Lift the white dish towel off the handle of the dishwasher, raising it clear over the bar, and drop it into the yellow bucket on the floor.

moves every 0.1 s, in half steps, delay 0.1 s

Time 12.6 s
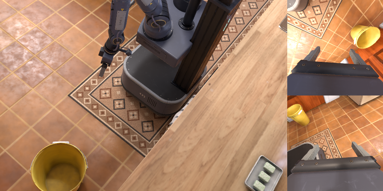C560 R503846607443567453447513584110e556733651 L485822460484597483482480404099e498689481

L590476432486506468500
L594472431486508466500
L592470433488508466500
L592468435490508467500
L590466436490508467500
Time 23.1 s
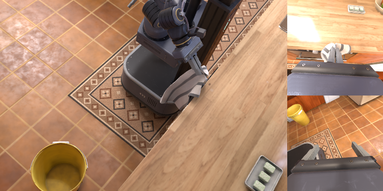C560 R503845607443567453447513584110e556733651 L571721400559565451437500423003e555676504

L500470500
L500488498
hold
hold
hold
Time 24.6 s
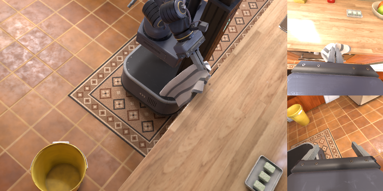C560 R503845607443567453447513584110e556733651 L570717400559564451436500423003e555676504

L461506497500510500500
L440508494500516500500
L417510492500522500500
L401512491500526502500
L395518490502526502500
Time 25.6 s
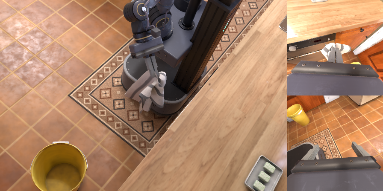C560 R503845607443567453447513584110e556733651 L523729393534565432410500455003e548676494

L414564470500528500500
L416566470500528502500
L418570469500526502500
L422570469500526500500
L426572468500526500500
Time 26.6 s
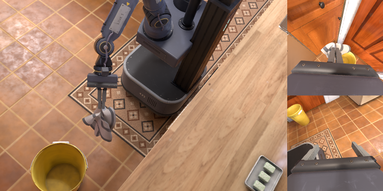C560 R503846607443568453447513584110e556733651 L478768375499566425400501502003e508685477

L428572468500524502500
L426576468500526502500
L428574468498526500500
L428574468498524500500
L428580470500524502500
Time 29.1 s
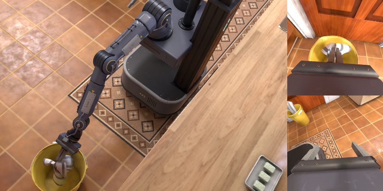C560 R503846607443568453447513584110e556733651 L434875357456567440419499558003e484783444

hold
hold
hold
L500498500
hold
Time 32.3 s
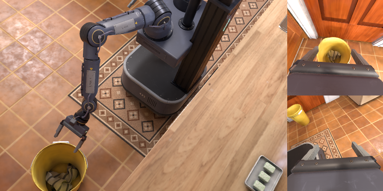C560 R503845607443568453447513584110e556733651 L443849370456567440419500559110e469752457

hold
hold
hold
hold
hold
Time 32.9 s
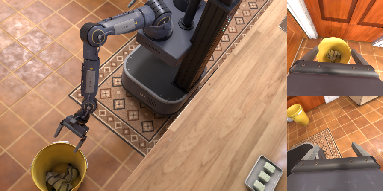C560 R503846607443568453447513584110e556733651 L442849370456567440419500559110e469752457

done
